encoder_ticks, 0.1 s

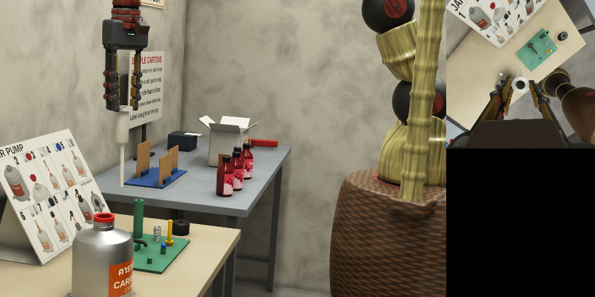R joints -37 26 14 70 0 70 54, 570 411 1147, 0 -1 -100, -29 -96 1, 40. Torso joints 255. Camera -393 1386 1297, 56 -81 -18, -81 -58 6
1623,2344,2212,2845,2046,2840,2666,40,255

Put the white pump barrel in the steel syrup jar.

1571,2354,2206,2830,2050,2852,2716,34,255
